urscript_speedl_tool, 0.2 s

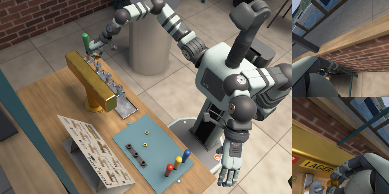R -200 924 910, 0 100 0, -99 0 -10, 12, tips 13 25 104, 21 49 106, 5 50 105, -8 35 50. L 271 695 247, -1 100 -1, 8 1 100, 81, tips 13 10 103, 18 -89 104, 3 -89 105, -11 -90 102. Base. Camera 1237, 5 81 58, 100 -7 0

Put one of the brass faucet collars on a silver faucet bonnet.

speedl(in_tool([0.000, -0.004, 0.056, 0.00, 0.00, 0.00]), a=5) # right
rq_move(255) # right
set_thumb([0.000, 0.000, 0.000]) # right
set_index([0.000, 0.000, 0.000]) # right
set_middle([0.000, 0.000, 0.000]) # right
set_ring([0.000, 0.000, 0.000]) # right
speedl(in_tool([0.000, 0.000, 0.000, 0.00, 0.00, 0.00]), a=5) # left
rq_move(0) # left
set_thumb([0.000, 0.000, 0.000]) # left
set_index([0.000, 0.000, 0.000]) # left
set_middle([0.000, 0.000, 0.000]) # left
set_ring([0.000, 0.000, 0.000]) # left
set_base([0.000, 0.000, 0.00])
